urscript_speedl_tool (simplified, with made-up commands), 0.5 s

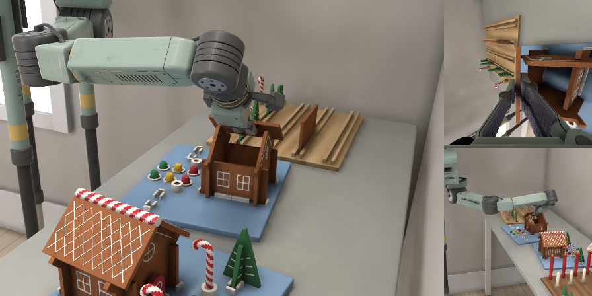R 55 333 874, 22 65 73, -19 76 -62, 7. Base. Camera 474, 1 40 91, 100 -3 0

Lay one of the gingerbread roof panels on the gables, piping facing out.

speedl(in_tool([0.000, 0.012, 0.012, 0.00, 0.00, 0.00]), a=5)
rq_move(240)
set_base([0.000, 0.000, 0.000])
